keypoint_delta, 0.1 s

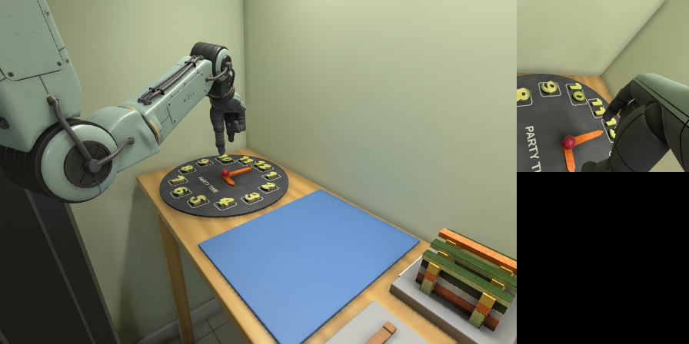R -92 271 742, 1 100 3, 20 -3 98, 46, tips 20 11 147, 20 100 148, 8 53 90, -14 48 80. Base. Camera 1270, 0 44 90, 100 0 0

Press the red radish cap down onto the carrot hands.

R518463464499499502498501493t500500500i500499500m500500500r500500500
